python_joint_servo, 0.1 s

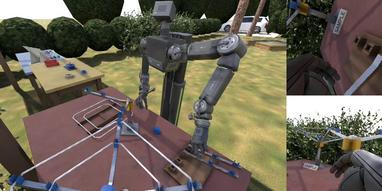R joints 3 1 -59 102 -18 -23 56, 352 230 117, 18 77 -61, 80 25 55, 40, tips 12 13 104, 20 65 105, 5 65 105, -8 34 56, -17 33 50. L joints 10 112 -66 107 3 -28 90, 304 649 121, -11 48 -87, -97 -23 0, 26, tips 13 -20 105, 20 -59 106, 5 -59 106, -8 -34 56, -18 -33 50. Torso joints 712. Base. Camera 719 837 641, -44 -74 -52, -86 50 1
right.servo_j([0.052, 0.010, -1.025, 1.782, -0.316, -0.405, 0.979])
right.gripper.move(0.040)
right.move_thumb(0.012, 0.013, 0.104)
right.move_index(0.020, 0.065, 0.105)
right.move_middle(0.005, 0.065, 0.105)
right.move_ring(-0.008, 0.034, 0.056)
right.move_little(-0.017, 0.033, 0.050)
left.servo_j([0.166, 1.957, -1.152, 1.867, 0.053, -0.495, 1.564])
left.gripper.move(0.026)
left.move_thumb(0.013, -0.020, 0.105)
left.move_index(0.020, -0.059, 0.106)
left.move_middle(0.005, -0.059, 0.106)
left.move_ring(-0.008, -0.034, 0.056)
left.move_little(-0.018, -0.033, 0.050)
torso.move(0.712)
base.move(0.000, 0.000, 0.000)

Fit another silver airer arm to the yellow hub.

right.move_thumb(0.013, 0.012, 0.105)
right.move_middle(0.005, 0.066, 0.105)
right.move_little(-0.018, 0.033, 0.049)
left.servo_j([0.169, 1.951, -1.161, 1.847, 0.050, -0.489, 1.571])
left.move_index(0.021, -0.059, 0.106)
left.move_little(-0.017, -0.033, 0.050)
